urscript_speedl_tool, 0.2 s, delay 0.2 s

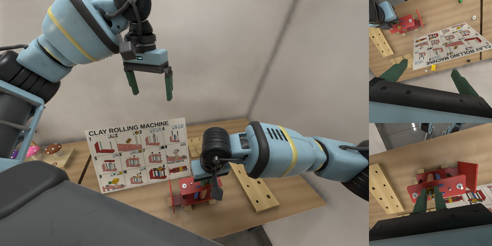R 78 451 198, 0 100 1, -98 0 -21, 18. L -103 183 356, 0 100 0, -95 0 31, 110. Base. Camera 618, 0 65 76, 100 0 0

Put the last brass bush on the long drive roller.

speedl(in_tool([0.000, 0.000, 0.024, 0.00, 0.00, 0.00]), a=5) # right
rq_move(233) # right
speedl(in_tool([0.000, 0.000, 0.000, 0.00, 0.00, 0.00]), a=5) # left
rq_move(0) # left
set_base([0.000, 0.000, 0.00])
